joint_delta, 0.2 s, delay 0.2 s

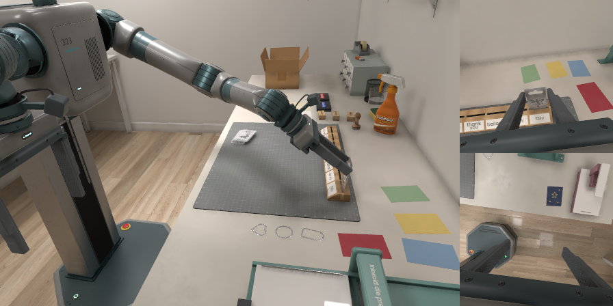R joints 13 111 -20 129 -77 73 -149, 366 -507 242, 0 0 -100, 0 -100 0, 128. L joints 64 -4 -64 54 12 -64 61, 893 -64 105, 76 0 -65, 2 -100 3, 53. Torso joints 692. Base. Camera 773 -828 564, -22 84 -49, 97 22 -7

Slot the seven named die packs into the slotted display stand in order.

L500494495490495498498494 B500500500
